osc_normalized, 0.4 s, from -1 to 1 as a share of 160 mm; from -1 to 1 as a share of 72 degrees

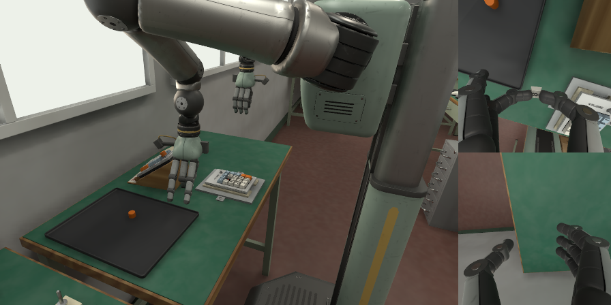R 414 -334 172, -1 0 -100, 1 100 0, 72, tips 0 -45 145, 23 44 147, 0 44 147, -23 44 147. L 400 175 71, -2 10 -100, 19 -98 -10, 9, tips 0 16 129, 23 -80 144, 0 -11 131, -23 -85 143. Base. Camera 51 759 479, 33 -85 -41, -93 -38 3

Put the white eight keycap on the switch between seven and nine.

[0.001, -0.002, -0.001, 0.000, 0.000, 0.000, -0.14, 0.000, 0.000, 0.000, 0.000, 0.000, 0.000, 0.000, 0.000, 0.000, 0.000, 0.000, 0.000, -0.208, -0.317, 0.002, 0.001, 0.003, -0.532, 1.00, 0.000, 0.000, 0.000, 0.000, 0.000, 0.000, 0.000, 0.000, 0.000, 0.000, 0.000, 0.000, 0.000, 0.000, 0.000]
